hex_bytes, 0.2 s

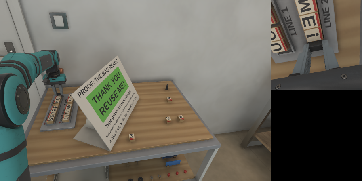R -435 575 791, 0 100 -1, -98 0 -20, 23. Camera 631, 3 56 83, 100 -5 0

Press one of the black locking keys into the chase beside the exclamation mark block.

8038027FC800800800DF8
